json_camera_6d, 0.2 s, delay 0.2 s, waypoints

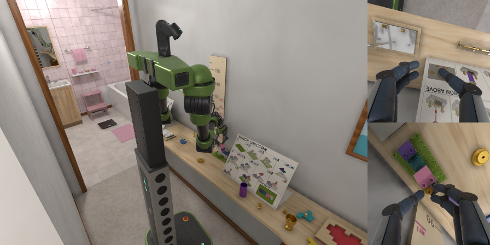R 292 161 1632, 0 90 43, -99 7 -14, 15, tips 0 -17 145, 12 20 146, -12 10 145. L -229 -74 2001, 5 88 47, -70 -31 65, 37, tips 0 28 146, 12 -27 147, -12 -27 146. Base. Camera 1893, -5 -88 -47
{"right": {"position": [0.292, 0.161, 1.632], "rotation": [0.157, 0.422, -0.893, -0.988, 0.066, -0.143], "gripper": 0.015, "thumb": [0.000, -0.017, 0.145], "index": [0.012, 0.020, 0.146], "middle": [-0.012, 0.010, 0.145]}, "left": {"position": [-0.229, -0.074, 2.001], "rotation": [-0.714, 0.359, -0.601, -0.698, -0.307, 0.646], "gripper": 0.037, "thumb": [0.000, 0.028, 0.146], "index": [0.012, -0.027, 0.147], "middle": [-0.012, -0.027, 0.146]}, "base": [0.000, 0.000, 0.000]}

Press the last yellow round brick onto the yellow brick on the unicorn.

{"right": {"position": [0.292, 0.158, 1.631], "rotation": [0.157, 0.422, -0.893, -0.988, 0.065, -0.142], "gripper": 0.017, "thumb": [0.000, -0.019, 0.145], "index": [0.012, 0.016, 0.146], "middle": [-0.012, 0.016, 0.146]}, "left": {"position": [-0.228, -0.074, 2.002], "rotation": [-0.719, 0.360, -0.595, -0.693, -0.310, 0.651], "gripper": 0.036, "thumb": [0.000, 0.028, 0.146], "index": [0.012, -0.027, 0.147], "middle": [-0.012, -0.027, 0.146]}, "base": [0.000, 0.000, 0.000]}
